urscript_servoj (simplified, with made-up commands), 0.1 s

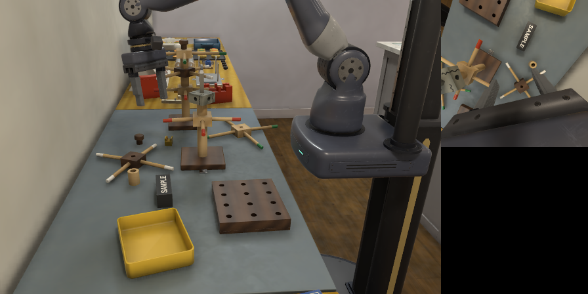R joints 1 43 66 7 78 39, 567 22 1029, -13 12 -98, 67 74 1, 71. Torso joints 550. Base. Camera 462 1009 1323, -7 -91 -40, -100 7 1
servoj([0.0131, 0.7569, 1.1572, 0.1269, 1.3599, 0.6862])
rq_move(91)
set_torso([0.550])
set_base([0.000, 0.000, 0.0000])

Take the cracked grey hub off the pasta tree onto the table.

servoj([0.0684, 0.6726, 1.1699, 0.1511, 1.4889, 0.6516])
set_base([0.000, 0.000, -0.0001])
